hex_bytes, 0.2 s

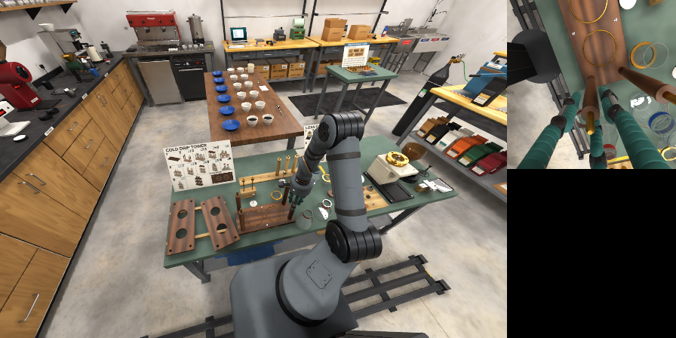R 214 772 470, 0 100 0, -64 0 77, 38. Base. Camera 952, 0 73 68, 100 0 0

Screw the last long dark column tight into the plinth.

8008008008057FE2EDB46800800800
